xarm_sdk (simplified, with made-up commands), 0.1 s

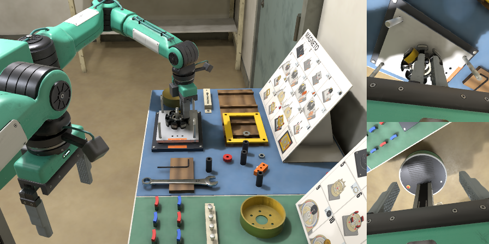R 403 -130 284, 0 0 -100, 0 -100 0, 110. L 398 498 65, 0 0 -100, 63 -78 0, 13. Base. Camera 730 -471 731, -27 78 -57, 95 31 -2
right.set_servo_cartesian([403.4, -129.8, 284.5, 179.9, 0.2, 0.0])
right.set_gripper_position(850)
left.set_servo_cartesian([397.8, 498.3, 65.2, -179.9, -0.3, 38.9])
left.set_gripper_position(100)
base.move(0.0, 0.0, 0.0)

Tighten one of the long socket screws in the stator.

right.set_servo_cartesian([403.4, -129.7, 284.4, 180.0, 0.2, 0.0])
left.set_servo_cartesian([395.1, 499.5, 64.9, -179.9, -0.2, 63.9])
left.set_gripper_position(0)
base.move(0.1, 0.0, 0.0)
